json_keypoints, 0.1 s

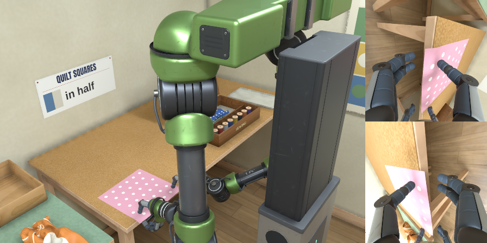R 419 -101 2, 68 0 -73, -73 0 -68, 45, tips 0 -31 146, 12 31 146, -12 30 147. L 419 91 2, 68 0 -73, 73 0 68, 45, tips 0 32 145, 12 -30 147, -12 -30 147. Base. Camera -373 752 965, 58 -66 -48, -76 -65 -4
{"right": {"points": [337.2, -100.1, 90.4, 442.6, -100.5, 24.5, 395.2, -100.6, -19.5], "thumb": [0.0, -31.4, 145.6], "index": [11.5, 30.5, 146.5], "middle": [-11.5, 30.4, 146.9]}, "left": {"points": [336.9, 90.9, 90.0, 442.3, 91.4, 24.3, 394.9, 91.6, -19.9], "thumb": [0.0, 31.7, 145.3], "index": [11.5, -30.2, 146.5], "middle": [-11.5, -30.3, 146.7]}, "base": [0.0, 0.0, 0.000]}

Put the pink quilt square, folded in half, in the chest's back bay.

{"right": {"points": [335.2, -99.4, 86.3, 442.8, -99.6, 24.2, 396.9, -99.6, -21.5], "thumb": [0.0, -32.0, 145.3], "index": [11.5, 30.1, 146.4], "middle": [-11.5, 30.0, 146.8]}, "left": {"points": [335.6, 90.1, 86.1, 443.4, 90.4, 24.0, 397.2, 90.3, -21.9], "thumb": [0.0, 31.4, 145.3], "index": [11.5, -30.3, 146.4], "middle": [-11.5, -29.9, 146.7]}, "base": [0.1, 0.0, 0.000]}
